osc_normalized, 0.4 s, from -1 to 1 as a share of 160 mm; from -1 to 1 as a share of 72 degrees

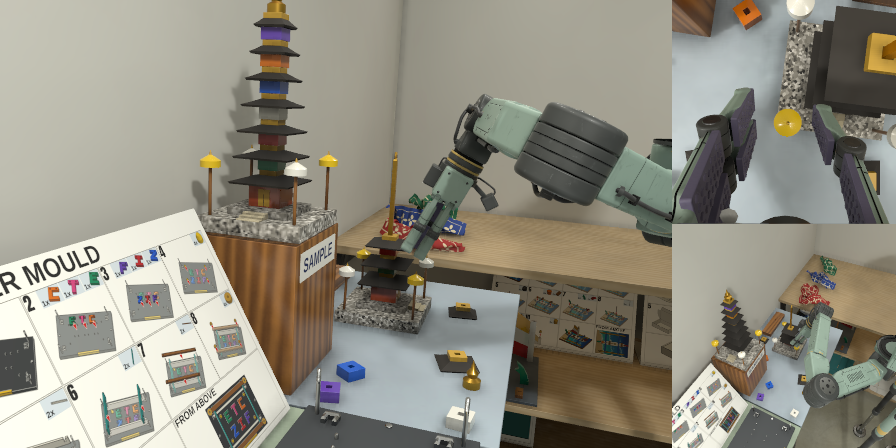R 641 22 172, 41 12 -90, 29 -96 1, 44. Base. Camera 300 1048 427, 43 -88 -21, -89 -45 5

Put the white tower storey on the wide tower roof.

[-0.226, 0.451, -0.149, 0.017, -0.029, 0.309, 0.26, 0.000, 0.000, 0.000]
